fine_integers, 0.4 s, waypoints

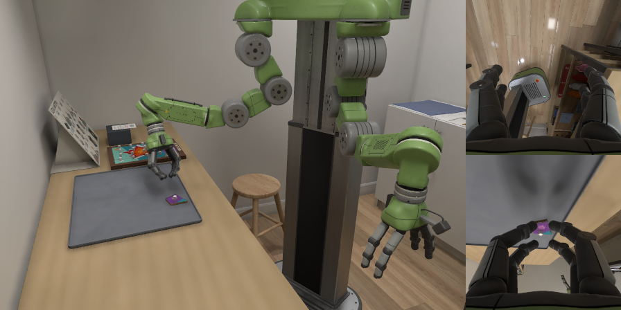R 400 -307 78, 11 47 -88, -97 23 0, 17, tips 18 -17 147, 18 17 147, -18 17 147, -18 -17 146. L 336 465 97, 0 0 -100, 93 -36 0, 126, tips 18 74 147, 18 -74 147, -18 -74 147, -18 74 147. Base. Camera 1050 674 601, -66 -66 -37, -71 71 -1
39982,-30719,7757,-16906,21275,4307,1735,1833,-1679,14670,1842,1656,14650,-1842,1671,14657,-1842,-1661,14631,33627,46455,9666,25867,17826,16,12610,1842,7400,14657,1842,-7408,14654,-1842,-7408,14653,-1842,7408,14653,0,0,0

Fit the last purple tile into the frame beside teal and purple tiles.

42163,-23065,6654,-19979,18721,5290,1710,1833,-1626,14674,1842,1695,14641,-1842,1699,14666,-1842,-1590,14629,33627,46457,9664,25860,17822,7,12610,1842,7401,14657,1842,-7409,14653,-1842,-7409,14653,-1842,7408,14653,9,5,3
